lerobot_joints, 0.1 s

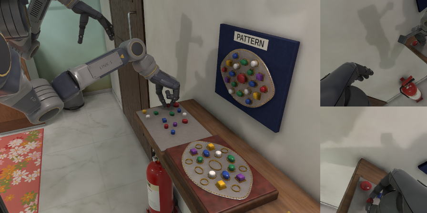R joints -75 54 58 71 -63 -70 31, 524 102 26, 0 0 -100, 99 -17 0, 1, tips 15 35 125, 16 60 125, 7 44 71, -10 40 63, -21 39 57. L joints -89 -66 137 129 80 -107 21, 334 341 232, 0 0 -100, -100 0 0, 96, tips 15 12 123, 21 -106 124, 4 -106 125, -13 -107 122, -28 -104 102. Torso joints 568. Base. Camera 227 -611 424, 31 83 -47, 93 -37 -4
{"right_j1.pos": -74.6, "right_j2.pos": 53.7, "right_j3.pos": 57.5, "right_j4.pos": 70.6, "right_j5.pos": -62.9, "right_j6.pos": -69.9, "right_j7.pos": 31.1, "right_grip.pos": 1, "right_thumb_x.pos": 15.2, "right_thumb_y.pos": 35.3, "right_thumb_z.pos": 124.5, "right_index_x.pos": 15.6, "right_index_y.pos": 59.5, "right_index_z.pos": 125.3, "right_middle_x.pos": 6.6, "right_middle_y.pos": 43.6, "right_middle_z.pos": 70.7, "right_ring_x.pos": -9.5, "right_ring_y.pos": 40.5, "right_ring_z.pos": 62.8, "right_little_x.pos": -21.1, "right_little_y.pos": 39.5, "right_little_z.pos": 56.7, "left_j1.pos": -89.1, "left_j2.pos": -66.4, "left_j3.pos": 137.1, "left_j4.pos": 129.3, "left_j5.pos": 80.3, "left_j6.pos": -107.1, "left_j7.pos": 21.1, "left_grip.pos": 100, "left_thumb_x.pos": 15.0, "left_thumb_y.pos": 12.0, "left_thumb_z.pos": 123.1, "left_index_x.pos": 21.1, "left_index_y.pos": -105.7, "left_index_z.pos": 124.2, "left_middle_x.pos": 4.0, "left_middle_y.pos": -106.2, "left_middle_z.pos": 125.3, "left_ring_x.pos": -12.5, "left_ring_y.pos": -106.9, "left_ring_z.pos": 121.5, "left_little_x.pos": -28.1, "left_little_y.pos": -104.4, "left_little_z.pos": 102.2, "t1.pos": 567.8, "forward.pos": 0.0, "left.pos": 0.0, "turn_left.pos": 0.0}

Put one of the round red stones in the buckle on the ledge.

{"right_j1.pos": -75.0, "right_j2.pos": 54.0, "right_j3.pos": 57.5, "right_j4.pos": 76.6, "right_j5.pos": -60.6, "right_j6.pos": -72.6, "right_j7.pos": 24.4, "right_grip.pos": 0, "right_thumb_x.pos": 16.0, "right_thumb_y.pos": 43.4, "right_thumb_z.pos": 122.6, "right_index_x.pos": 16.8, "right_index_y.pos": 52.8, "right_index_z.pos": 122.8, "right_middle_x.pos": 6.5, "right_middle_y.pos": 43.5, "right_middle_z.pos": 69.2, "right_ring_x.pos": -9.6, "right_ring_y.pos": 40.5, "right_ring_z.pos": 60.8, "right_little_x.pos": -20.3, "right_little_y.pos": 40.4, "right_little_z.pos": 55.0, "left_j1.pos": -89.1, "left_j2.pos": -66.4, "left_j3.pos": 137.1, "left_j4.pos": 129.3, "left_j5.pos": 80.3, "left_j6.pos": -107.1, "left_j7.pos": 21.1, "left_grip.pos": 100, "left_thumb_x.pos": 15.0, "left_thumb_y.pos": 12.0, "left_thumb_z.pos": 123.1, "left_index_x.pos": 21.1, "left_index_y.pos": -105.7, "left_index_z.pos": 124.2, "left_middle_x.pos": 4.0, "left_middle_y.pos": -106.2, "left_middle_z.pos": 125.3, "left_ring_x.pos": -12.5, "left_ring_y.pos": -106.9, "left_ring_z.pos": 121.5, "left_little_x.pos": -28.1, "left_little_y.pos": -104.4, "left_little_z.pos": 102.2, "t1.pos": 567.9, "forward.pos": 0.1, "left.pos": 0.0, "turn_left.pos": 0.0}
